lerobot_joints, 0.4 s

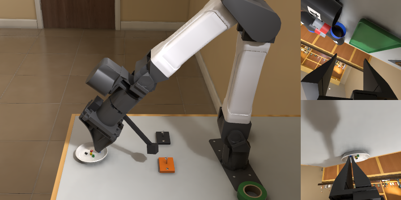R joints -12 -3 137 8 97 7, 387 -383 839, 57 -24 -79, 37 93 -1, 5. L joints -29 -42 143 35 55 -12, 292 327 947, 78 -22 -59, 8 96 -26, 75. Camera 420 351 1413, -18 -84 -51, -98 19 4
{"right_j1.pos": -11.7, "right_j2.pos": -2.8, "right_j3.pos": 137.5, "right_j4.pos": 8.0, "right_j5.pos": 96.8, "right_j6.pos": 7.5, "right_grip.pos": 6, "left_j1.pos": -29.3, "left_j2.pos": -42.1, "left_j3.pos": 142.9, "left_j4.pos": 35.3, "left_j5.pos": 54.9, "left_j6.pos": -12.0, "left_grip.pos": 100}

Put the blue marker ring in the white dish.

{"right_j1.pos": -11.6, "right_j2.pos": -2.7, "right_j3.pos": 137.4, "right_j4.pos": 8.1, "right_j5.pos": 96.8, "right_j6.pos": 7.5, "right_grip.pos": 26, "left_j1.pos": -29.3, "left_j2.pos": -42.1, "left_j3.pos": 142.9, "left_j4.pos": 35.3, "left_j5.pos": 54.9, "left_j6.pos": -12.0, "left_grip.pos": 100}
